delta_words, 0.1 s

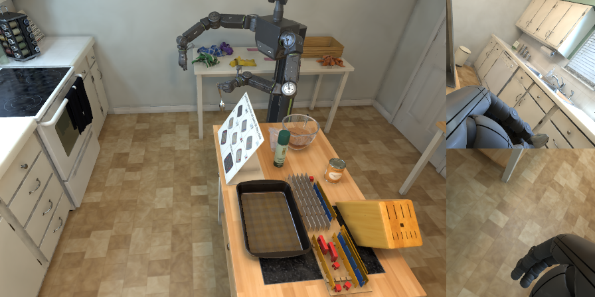R -266 913 2074, 3 85 52, -2 52 -85, 30, tips 13 18 105, 20 60 105, 5 61 105, -8 34 55, -18 33 50. L -1 838 1620, -98 18 5, 6 2 100, 0, tips 13 -33 103, 19 -42 105, 6 -43 104, -9 -36 47, -18 -36 43. Base. Camera 1894, 2 64 77, 100 -3 0

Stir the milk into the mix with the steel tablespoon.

R right 0 open 1t500500500m500499501r500500500l500500500 L right 0t504469482i493523485m497516489r500500500l500500500 B500500500
